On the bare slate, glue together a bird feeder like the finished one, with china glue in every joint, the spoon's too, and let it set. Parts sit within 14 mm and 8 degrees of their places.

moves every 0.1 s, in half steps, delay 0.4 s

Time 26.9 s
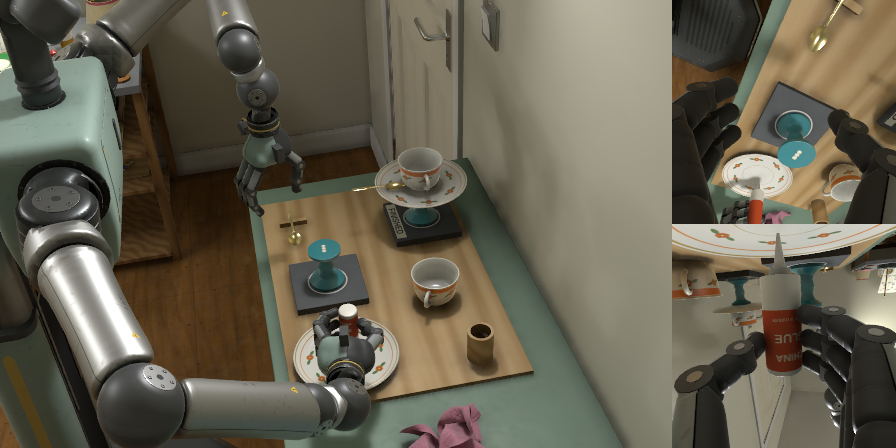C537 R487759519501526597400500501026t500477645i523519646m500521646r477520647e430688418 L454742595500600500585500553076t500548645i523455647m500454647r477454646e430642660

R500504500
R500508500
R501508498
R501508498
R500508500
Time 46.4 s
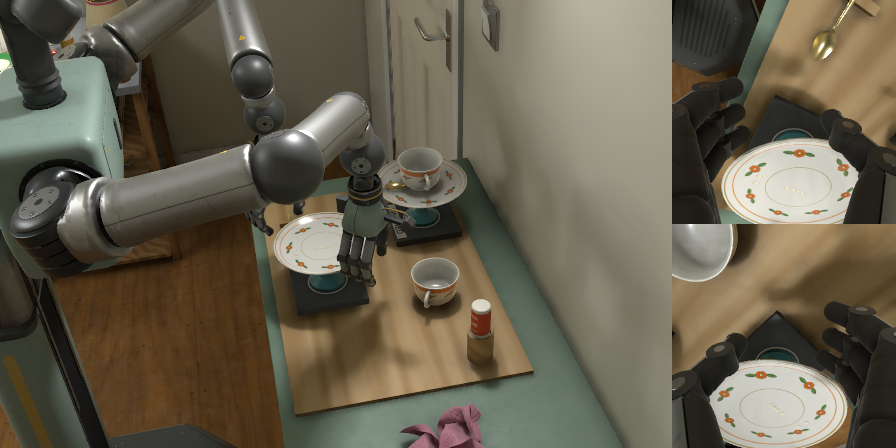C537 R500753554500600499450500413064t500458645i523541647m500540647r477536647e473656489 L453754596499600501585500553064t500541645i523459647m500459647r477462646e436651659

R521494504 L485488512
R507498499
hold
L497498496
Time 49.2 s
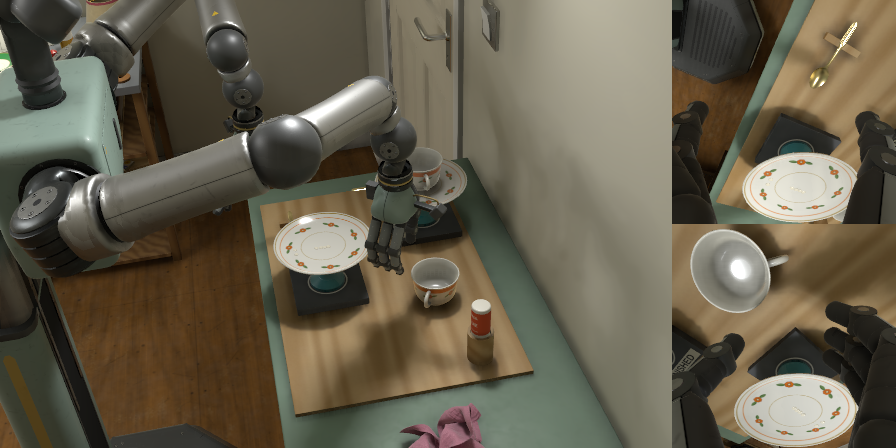C537 R512748554500600499446499416070t500455645i523543647m500543647r477543647e472653495 L445747606499600501586501551124t500571646i523398630m500429647r477398630e424647670

R513504505501538498500 L519544539499522497500t500494500m500511500
R511506505501538498500e502508519 L519544539499522497500t500493500m500511499
R512506504502538501500e498498521 L519546541501520498500t500492500m500512494
R513504505502538501500 L516540535501518498500t500492500m500512490
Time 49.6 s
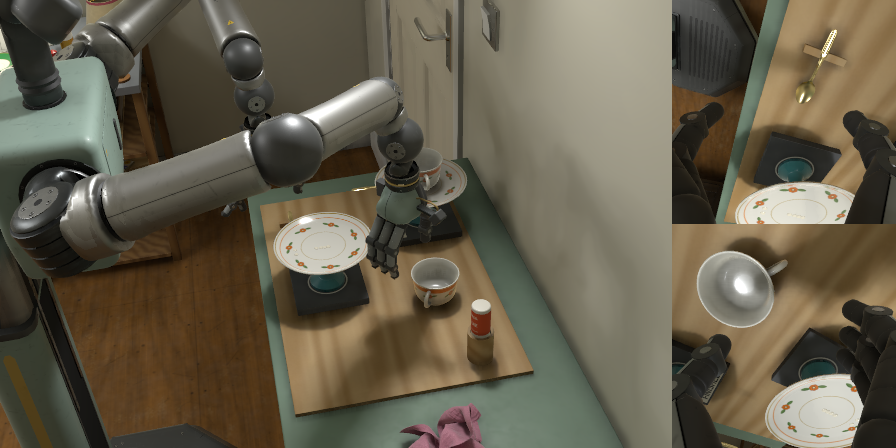C537 R515749556500600499427499431096t500443645i523557647m500557647r477556647e473656498 L449756614499600501592501539100t500560645i523398629m500442646r477399631e422653674

R512506504500536500500 L512530524500514500500t500492499m500511486e495534513
R512506504500538500500 L508520515500510500500t500491496m500510489e497536510
R512506504501538498500 Lt500491494m500510494
R513508502501538498500 Lt500491491m500510498
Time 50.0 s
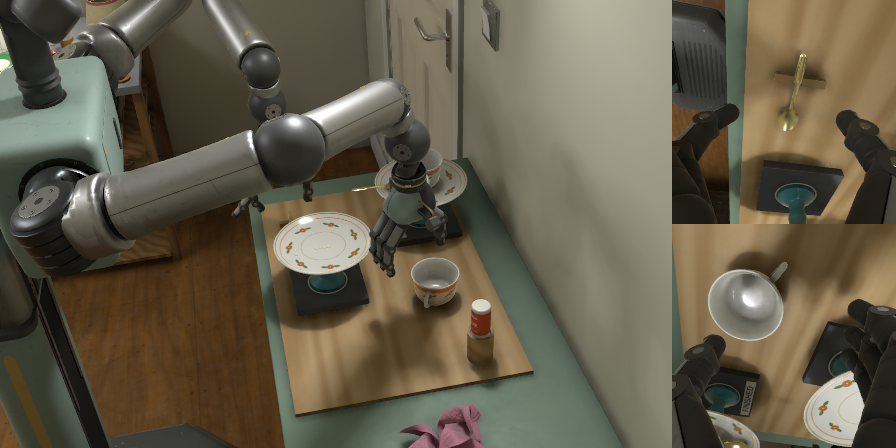C537 R518751557500600500411500455102t500439645i523559647m500559647r477559647e473657501 L454767623500600500597500524080t500554645i523398629m500456645r477399631e420660678

R513508502500536500500 L499496497t500491488m500511500
R513510505500536500500e498512530 Lt500490489m500505500
R515514505500536500500e497512532 Lt500491493m500505500
R516514504500538500500e498518530 Lt500492497
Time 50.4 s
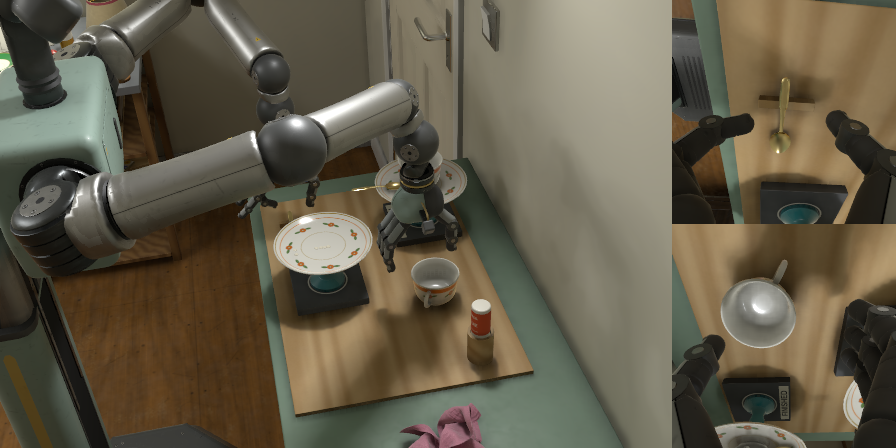C537 R521753559500600500402500482103t500439645i523559647m500559647r477559647e473660504 L456772627500600500599500516056t500544643i523398629m500470631r477399631e419665681

R513516505501538498500 Lt500493499
R512514504501534498500 Lt500494500
R508510502500524500500 Lt500493500
R505506498500516500500 Lt500495500
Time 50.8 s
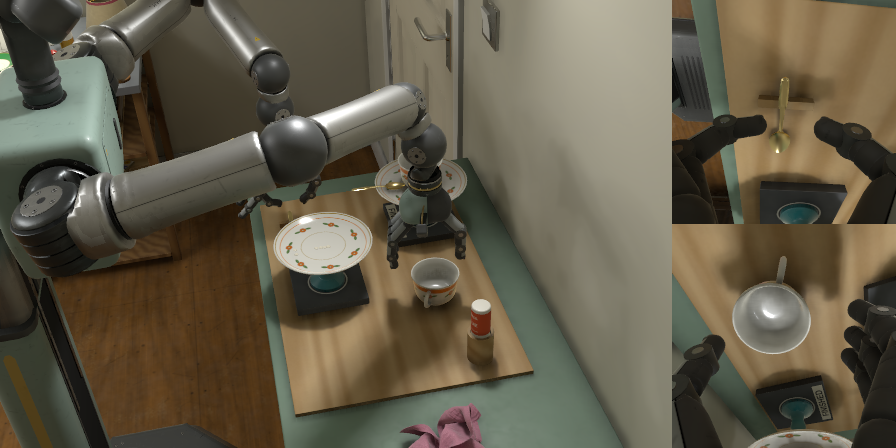C537 R525755560500600500401500511103t500439645i523559647m500559647r477559647e473663509 L456771627500600500599500516035t500532630i523398629m500479631r477399631e419665681

R501502498 Lt500496500
Lt500500499i500500501m500503499r500499499
Lt500500499m500501500
hold
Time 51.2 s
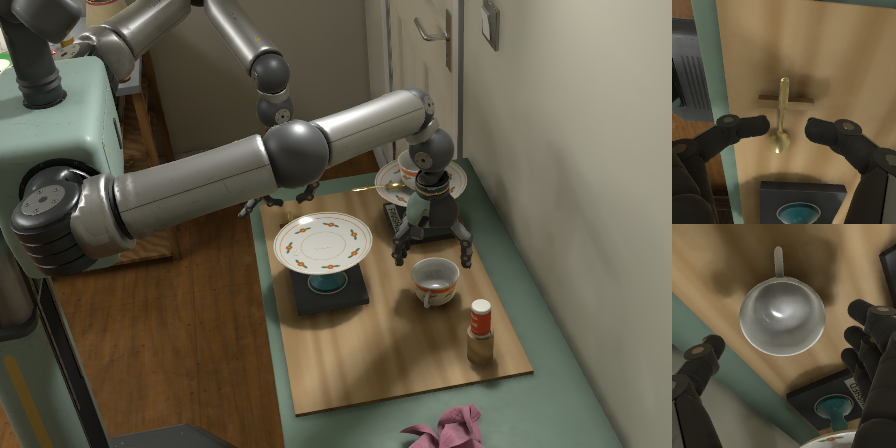C537 R527758561500600500406500533103t500439645i523559647m500559647r477559647e473667513 L456771627500600500599500516026t500526629i523398629m500481631r477399631e419665681

Lt500498500m500499500r500497498
hold
L499498497r500498498
R496498495 Li500500499
hold
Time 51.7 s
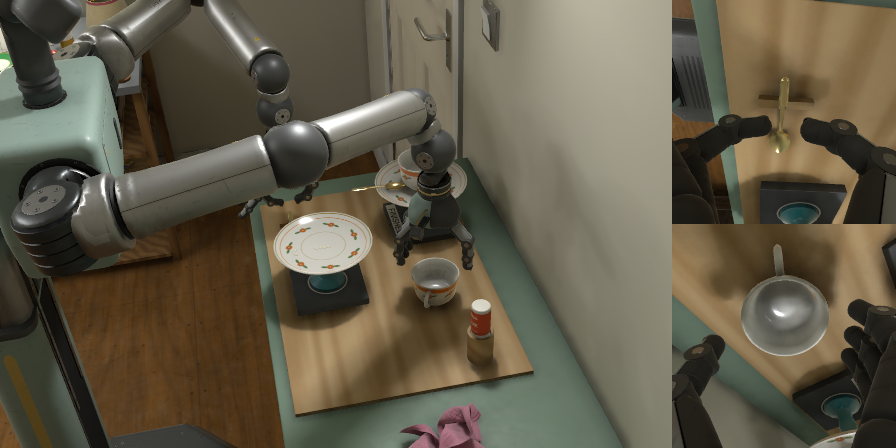C537 R528759561500600500407500538103t500439645i523559647m500559647r477559647e473668514 L456771627500600500599500516021t500522628i523398629m500483631r477400631e419665681

L497498496i500499499
hold
R497500496
R497506496 L499506497
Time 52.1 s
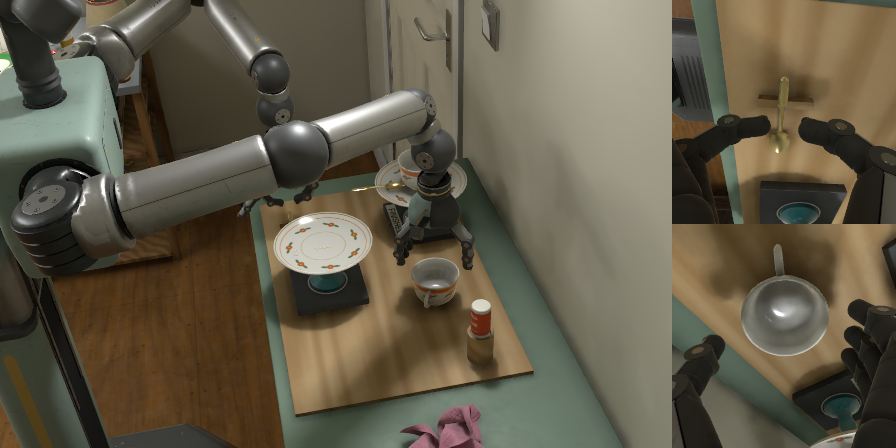C537 R528759561500600500407500538103t500439645i523559647m500559647r477559647e473668514 L456771627500600500599500516021t500520629i523398630m500482630r477397629e419665681

R496514498500498500500 L499514497
R496522498500496500500 L500524496
R495528497500494500500 L498530495500502500500
R495532497 L497530496
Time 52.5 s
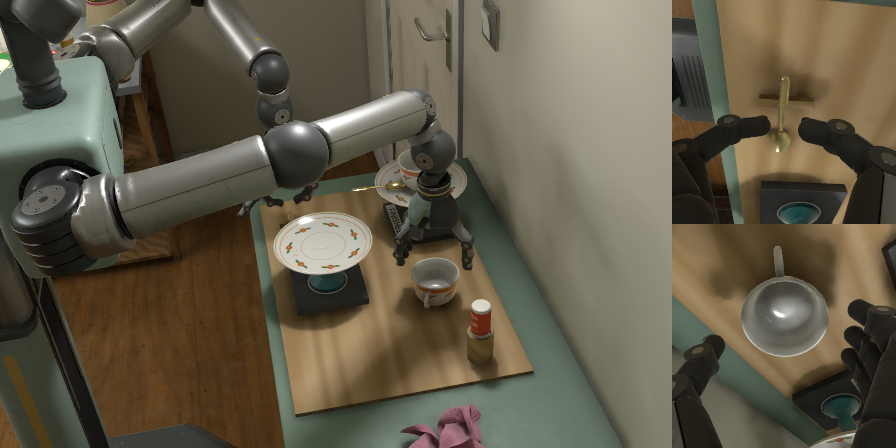C537 R528759561500600500407500538103t500439645i523559647m500559647r477559647e473668513 L456772627500600500599500516021t500520629i523397629m500482630r477397629e419665681

R495534497 L497526496
R496526498 L499520497
R497518496 L498512499
R499508497 L496504498
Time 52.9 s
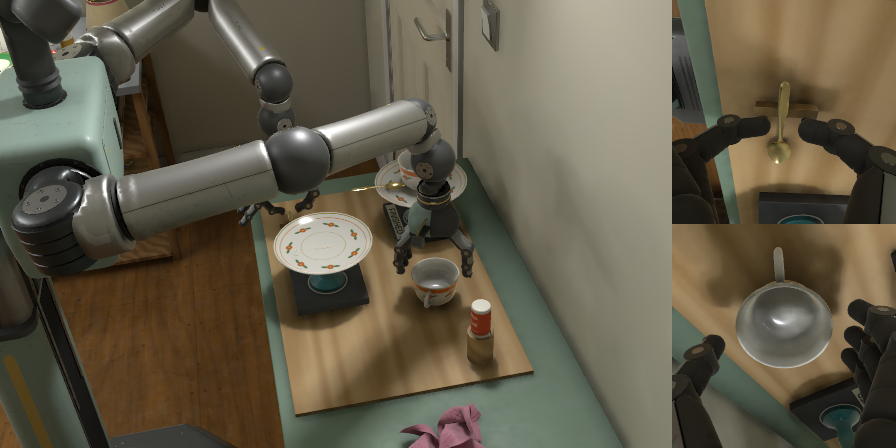C537 R528765561500600499406500535103t500439645i523559647m500559647r477559647e473670514 L456777626500600500599500515021t500520629i523397629m500482630r477397629e421668680

L499500497
hold
Lm500499501
R497500496t500504500 Lt500499501m500501501
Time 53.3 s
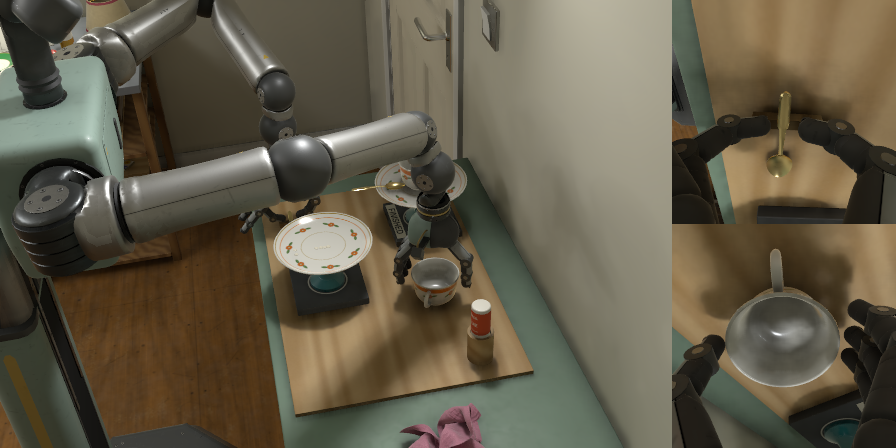C537 R528770561500600500406500535103t500439645i523559647m500559647r477559647e474674515 L456781626500600500599500515020t500520629i523397629m500482630r477397629e422671679

Rt500507500i500497500m500496500r500496500 L499500497t500495501m500504501
R496502498t500510500i500493500m500493500r500493500 L498502495
Rt500510500i500490500m500490500r500490500 Lm500505500
Rt500508500i500490500m500489500r500489500 Lt500497500m500505500
Ri500490500m500489500r500489500 Lt500497500m500505500
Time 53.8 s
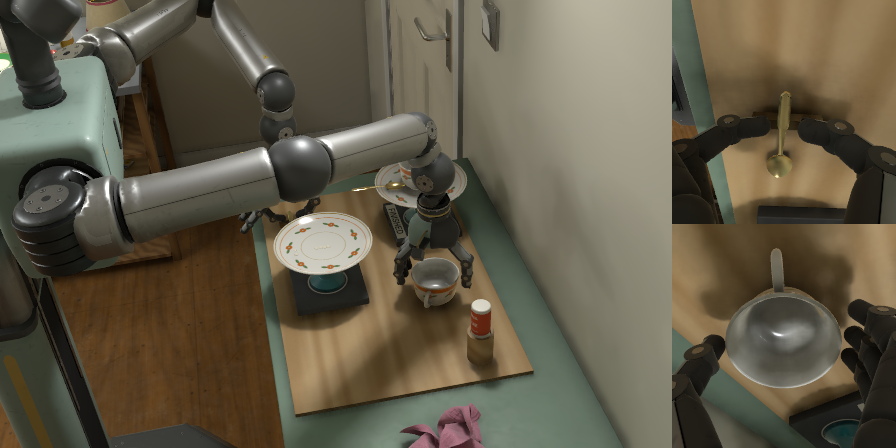C537 R528770561500600500406500535101t500440645i523559647m500559647r477559647e474675515 L456781626500600500599500515020t500520629i523397629m500482630r477397629e422671679

Rt500492500i500489500m500489500r500489500 Lt500497500m500504500
Ri500489500m500502500r500489500 Lt500497500m500504500
Rt500499500i500501500m500501500r500501500 Lt500497501m500504501
Rt500510501i500501500m500501500r500501500 Lt500496501m500504501
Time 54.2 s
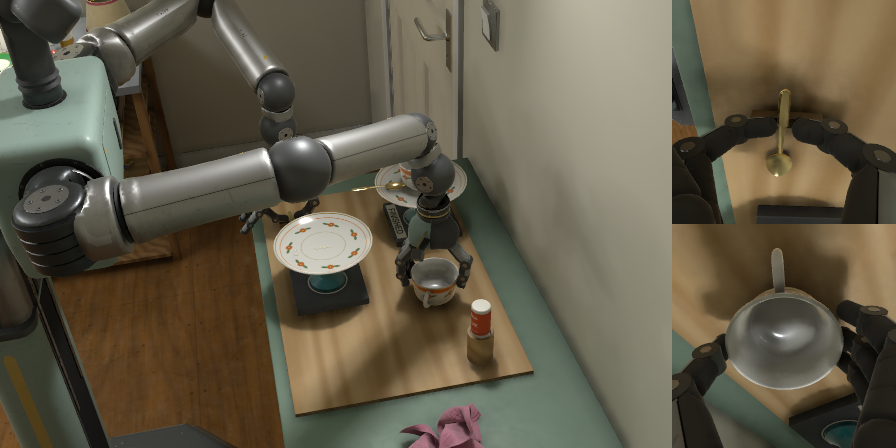C537 R528771561500600500406500535083t500449645i523550647m500550647r477550647e474675515 L456781626500600500599500515011t500516629i523397629m500487630r477397629e422671679

Rt500516500i500500499m500494499r500498499 Lt500499501m500501501
Rt500516499i500496499m500492499r500495499 Lt500499499i500502502m500504498r500502502
Rt500516499i500492499m500487499r500489499 Lt500499498i500505504m500504497r500505504
Ri500491499m500486499r500488499 Lt500497498i500506505m500506497r500506505
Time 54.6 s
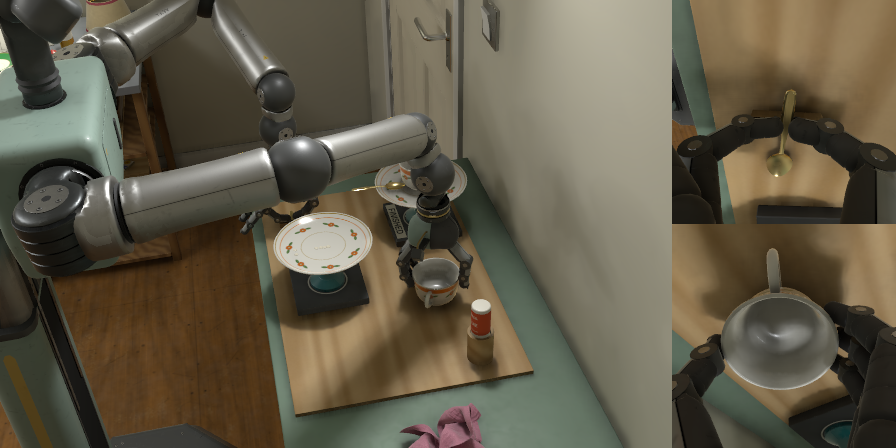C537 R528771561500600500406500535087t500443645i523540647m500547647r477540647e474675515 L456782626500600500599500515003t500513628i523397629m500492630r477397629e422671679

L498502499i500506505
Li500505504m500505498r500505504
R497498496
R497496496
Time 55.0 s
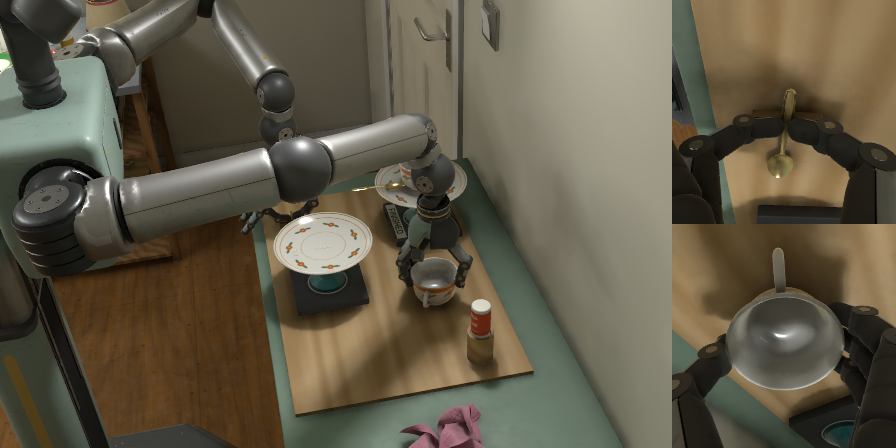C537 R528771561500600500406500535079t500451645i523542647m500548647r477542647e474675515 L456782626500600500599500515002t500512628i523400631m500493630r477400631e422671679

R497488496 L498496499
R496476498 L498490499i500502501r500502501
R486454502501494498500 L497480496
R470432505501488498500 L496468494500496500500
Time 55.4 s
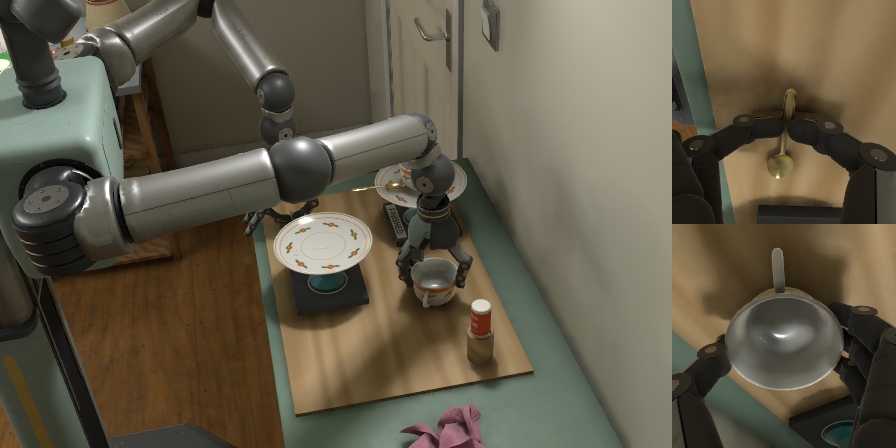C537 R528771561500600500406500535079t500451645i523542646m500547646r477542647e474675515 L456782626500600500599500515002t500512628i523405635m500493630r477405635e422671679

R459418506500482500500 L490448484500484500500e497470496
R453414508500478500500e489430486 L487430473500470500500e500460491
R448416509499476502500e484426487 L485420468500464500500
R443420511499476502500e482432491 L486420466500464500500
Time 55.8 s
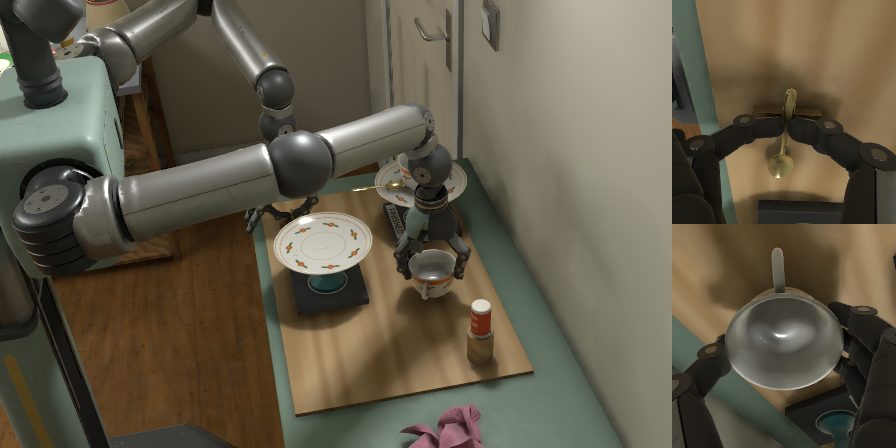C537 R527766562500600500406500533079t500451645i523542646m500547646r477541647e474671513 L456780626500600500599500515001t500512629i523407637m500493630r477407637e422670679

R431440517501476503500e481440488 L485424463500464500500
R419460517502478501500e484452487 L485430463500464500500
R410480519500480500500e490472488 L485446463499464502500e509462478
R406492522500482500500e495486493 L485464463499466502500e514460473
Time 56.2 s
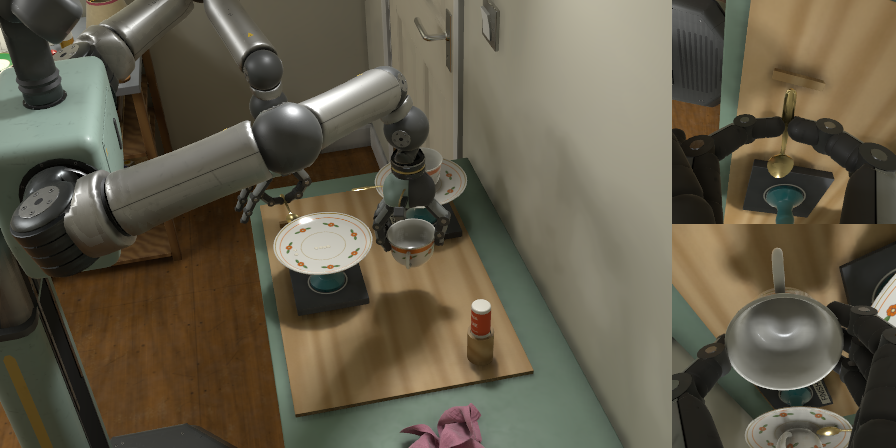C537 R516746564501600500401501516079t500451645i523542646m500547646r477541647e472656507 L454764620500600500593500537001t500512629i523408637m500493630r477408637e420662679

R406500522499482502500e496492498 L488480467500464500500e515472474
R406502522501480503500e496494503 L488488471500464500500e514486480
R413504521502482501500 L488492471499466502500
R426508518500486500500 L486494470499466502500
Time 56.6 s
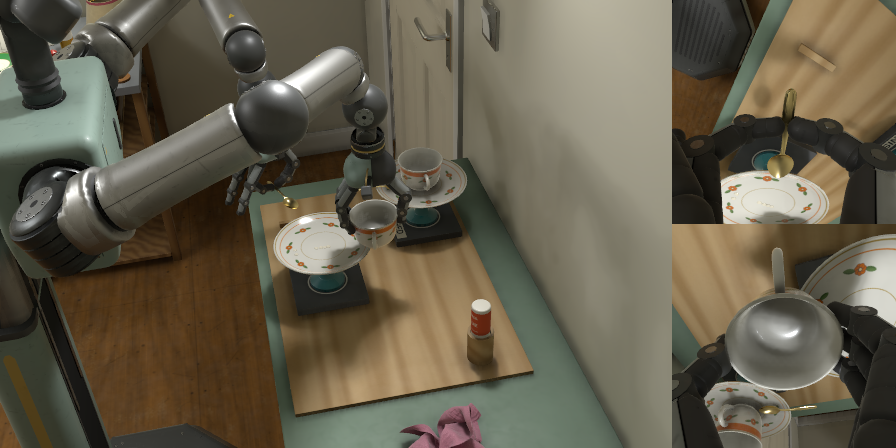C537 R498739568501600500400501499079t500451645i523542646m500547646r477541647e469645503 L451751613500600500580500560001t500512629i523408637m500493630r477408637e421654676

R453516510499492502500 L485496468500464500500
R481520502 L487498469500464500500
R496512498 L488500467500464500500
L486500466500464500500
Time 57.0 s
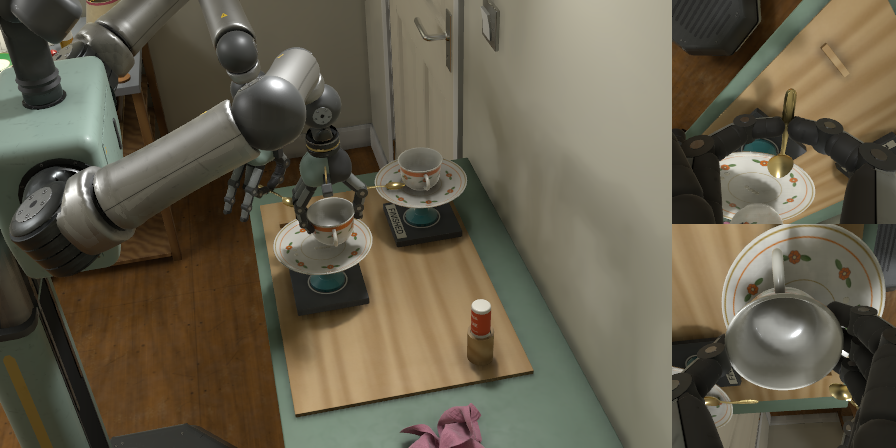C537 R479740573501600500401501486079t500451645i523542646m500547646r477541647e468644503 L448749607500600500561500579001t500512629i523408637m500493630r477408637e424649671

R499498497 L485498468500464500500
L485498468498464499500e516494477
L485498468498464499500
L485498468499466502500
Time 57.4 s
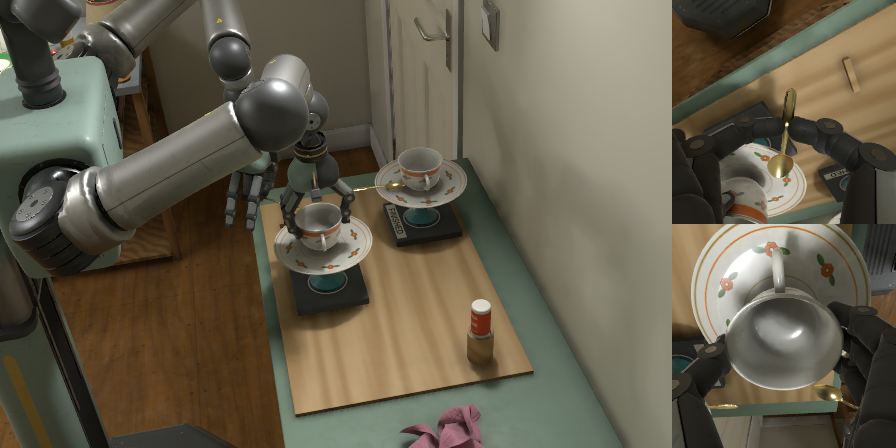C537 R475744574500600500401500484079t500451645i523542646m500547646r477541647e468645505 L446749600500600500537500593001t500512629i523408637m500493630r477408637e428649666

L485498468499464502500
L487498469500466500500
L489498474500472500500
L490500479500478500500
